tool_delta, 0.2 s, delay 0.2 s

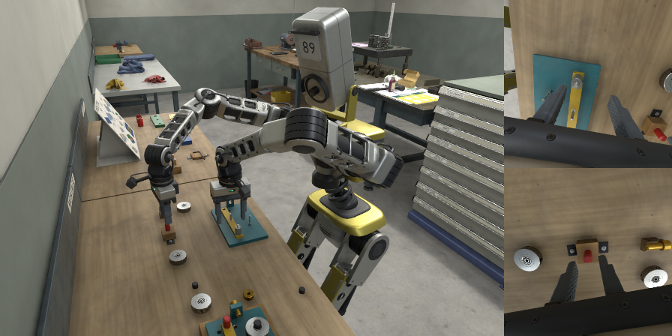R -269 613 901, 0 100 0, -48 0 87, 32. L -66 603 882, 0 100 0, -95 0 -31, 64. Base. Camera 690, 0 44 90, 100 0 0

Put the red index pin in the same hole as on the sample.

R500500500500500500500 L587554513500500520500 B500500500
